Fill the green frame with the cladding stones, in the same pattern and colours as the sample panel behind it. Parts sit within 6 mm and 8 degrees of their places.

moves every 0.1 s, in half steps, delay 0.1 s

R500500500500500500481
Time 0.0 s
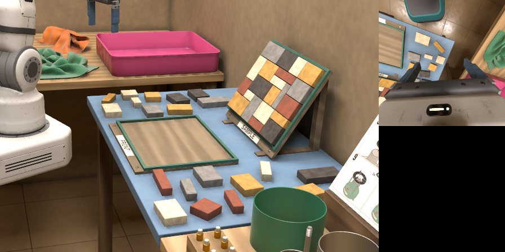C522 R437606710500600499432500573110e403511632

R507504489
R520510473500502500500
R537516450500504500500
R554524426500506500500
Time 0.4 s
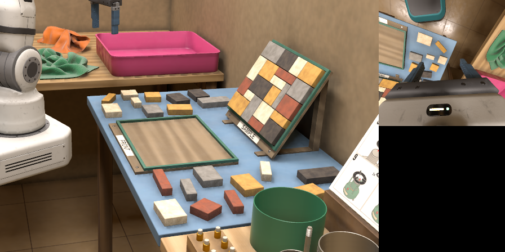C522 R440608706499600499433500574091e403511631

R563530412500506500500
R565532407500506500500
R566532409499506498500
R566532409499506498500
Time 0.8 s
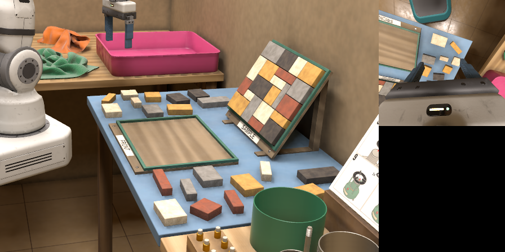C522 R455615686499600500436499577091e403510624

R568532408499506498500
R567532406497508499500
R567532406497508499500
R568532408499506498500
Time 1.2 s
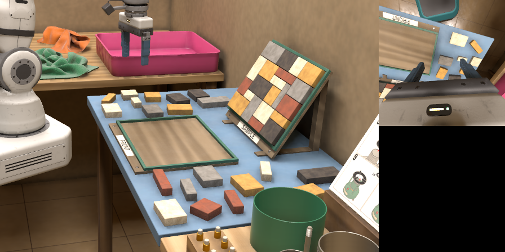C522 R469621667499600500441499580091e406511622

R568532408499506498500
R567532406497506499500
R567532406497506499500
R568532408499506498500
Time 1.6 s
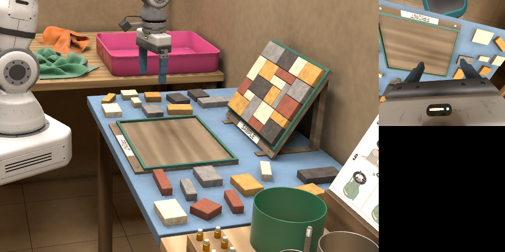C522 R483628648499600500444499583091e415512621

R568532408499508498500
R567532406497508499500
R567532406497506499500
R568532408497506499500
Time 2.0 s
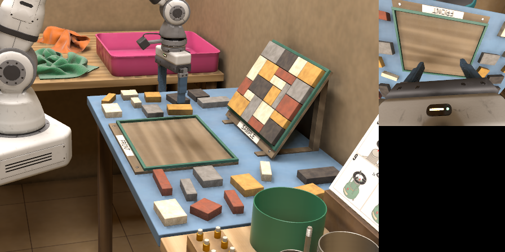C522 R495634632499600500448499585091e424514620

R568532408497506499500
R568532408497506499500
R567532406499506498500
R567532406499506498500
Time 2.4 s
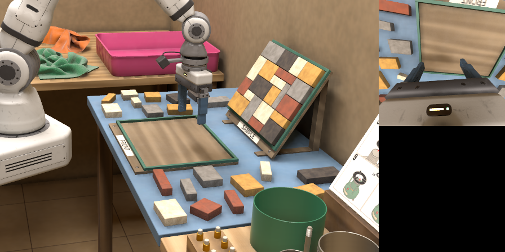C522 R508641613499600500452500588091e437519614

R568532408500508500500
R568532408498508501500
R568532408497506499500
R568532408499506498500
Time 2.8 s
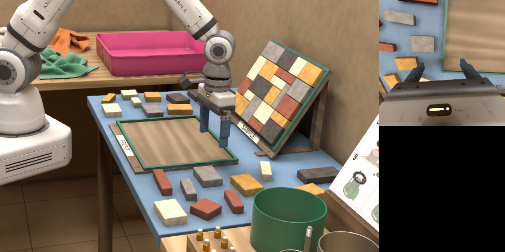C522 R524648591499600500457500590091e454530603

R568532408499506498500
R568532408499506498500
R558528421497506499500
R544520441
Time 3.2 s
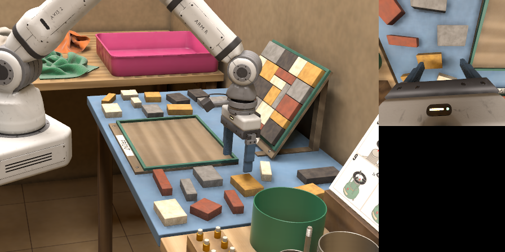C522 R537655573500600500461500592091e465541594

R526512467500502500500
R510504486
hold
hold
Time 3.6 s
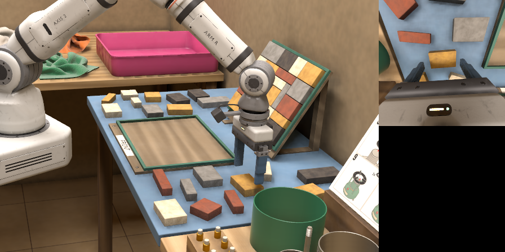C522 R541656569499600500461499592091e468545591

R501502502
R501514504
R500526504499502498500
R499532503
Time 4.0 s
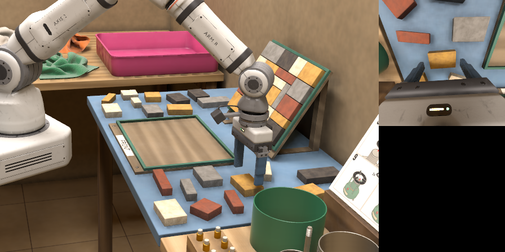C522 R541658569500600500462500592091e468545591

R498528501
R500520500
R500512500
hold
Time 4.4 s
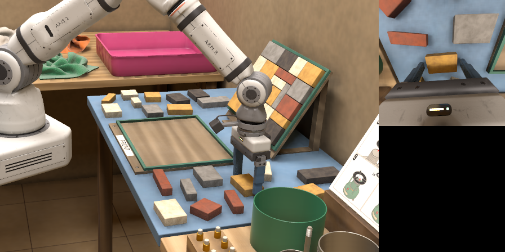C522 R541663569500600500462500593091e470547591

hold
R500500500500500500477
hold
hold
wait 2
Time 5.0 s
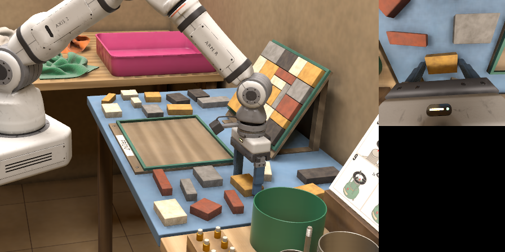C522 R541664569500600500462500593078e470548591

hold
R500496500
R500478500
R498454505
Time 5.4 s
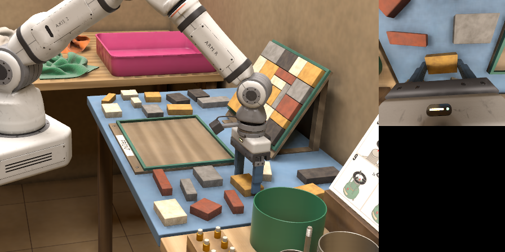C522 R541663569500600500462500593076e470548591

R491436527
R482434554500502500500
R474452578500504500500
R467474594501504502500
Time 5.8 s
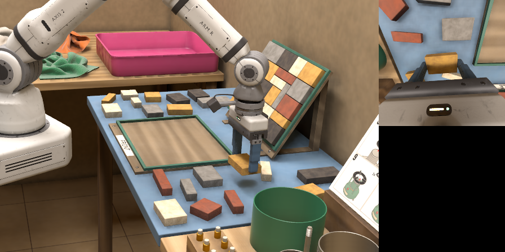C522 R538651577500600500463500593076e465541595

R466492603501504502500
R467498604500504500500
R465506601500504500500
R467512594502506499500
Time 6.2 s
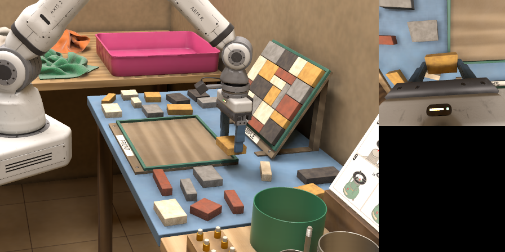C522 R531650598500600499466501594076e459533605

R476516571
R483516547
R493510522501500502500
hold
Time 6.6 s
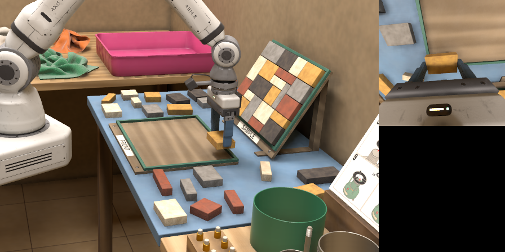C522 R526653611500600500468500595076e457531612

R500500500
hold
R500500500
R500512500
R499524498
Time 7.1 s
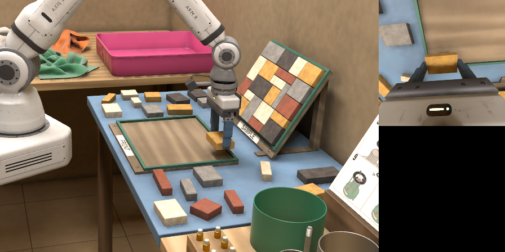C522 R526654611500600500468500595076e458532612

R499532498
R499528498
R502522499
R504514499
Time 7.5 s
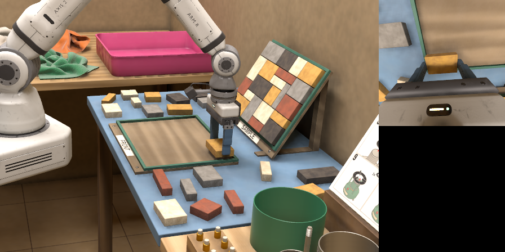C522 R526659611500600500468500595076e461534612

R504506499
R501504497500500500510
R500502500500500500504
hold
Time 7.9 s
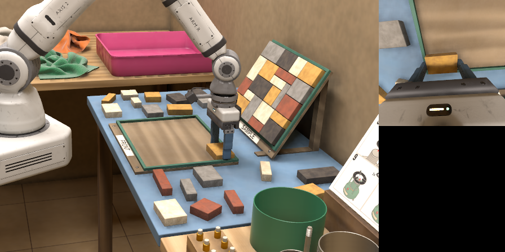C522 R527662611500600500468500595076e462536612

R500500500
hold
hold
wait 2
R500478500
